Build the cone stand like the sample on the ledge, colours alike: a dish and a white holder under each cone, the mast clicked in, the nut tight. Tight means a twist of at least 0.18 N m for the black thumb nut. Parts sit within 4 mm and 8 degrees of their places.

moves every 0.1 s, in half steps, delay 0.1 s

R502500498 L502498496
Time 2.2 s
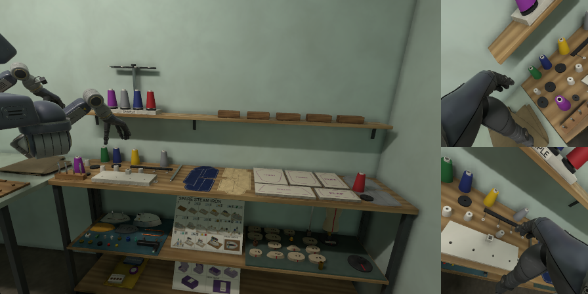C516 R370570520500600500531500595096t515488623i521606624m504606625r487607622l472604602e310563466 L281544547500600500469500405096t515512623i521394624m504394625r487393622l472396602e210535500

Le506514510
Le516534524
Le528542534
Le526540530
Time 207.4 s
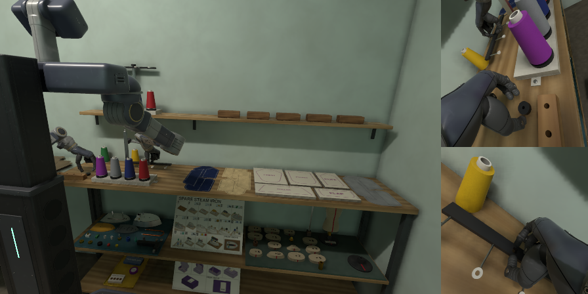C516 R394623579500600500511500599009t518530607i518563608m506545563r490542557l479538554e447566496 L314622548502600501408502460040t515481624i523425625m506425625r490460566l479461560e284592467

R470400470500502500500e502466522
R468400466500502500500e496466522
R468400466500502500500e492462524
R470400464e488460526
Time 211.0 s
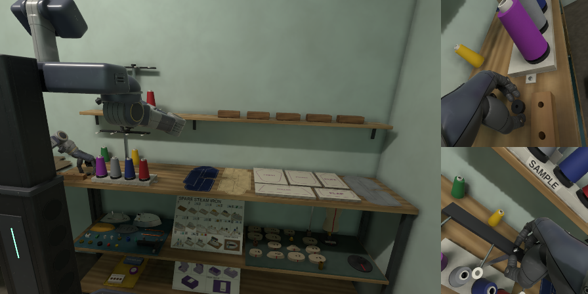C516 R374567545496600499505501600009t518530606i518563608m506545563r490542557l479538554e446546506 L315627547501600501408501460031t515476624i523430625m506431625r490460566l479461560e286593465

Lt500496500i500504500m500505500
Lt500496500i500504500m500505500
Lt500496500i500504500m500506500
Lt500499500i501500500m500501499
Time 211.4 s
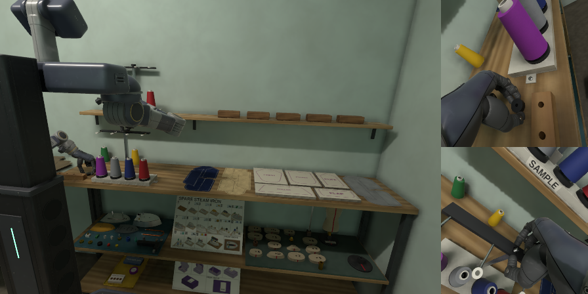C516 R374567545496600499505501600009t518530606i518563608m506545563r490542557l479538554e446546506 L315627547501600501408501460022t515473625i523434625m506436626r490460566l479461560e286593465

Lt500492498i500502499m500503498r500500499l500500499
Lt501485495i499505498m500506496r500500497l501500497
L502500498t501480493i498508497m500509496
Lt501482495r500500497
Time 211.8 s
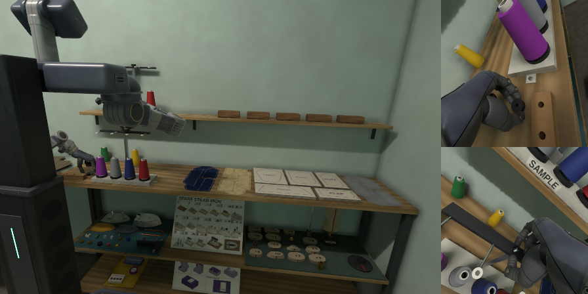C516 R374567545496600499505501600009t518530606i518563608m506545563r490542557l479538554e446546506 L315627547501600501408501460020t515471624i524435625m506437625r490460565l479461559e286593465

Lt501483495i499509498m499509497r500500497l501500497
hold
Lr500500497
Lr500500497l500500498
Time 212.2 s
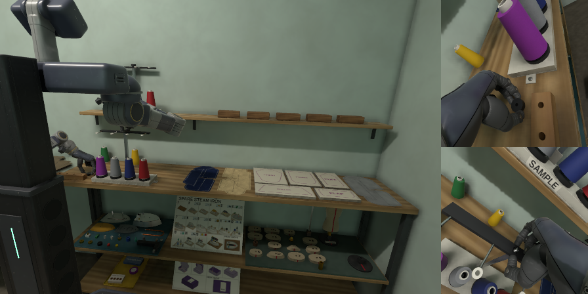C516 R374567545496600499505501600009t518530606i518563608m506545563r490542557l479538554e446546506 L315627547501600501408501460019t516470624i524435625m506438625r490460561l479461556e286593465

hold
Lr500499497l500500498
hold
hold
L502498498r500499499l500499499e482492502
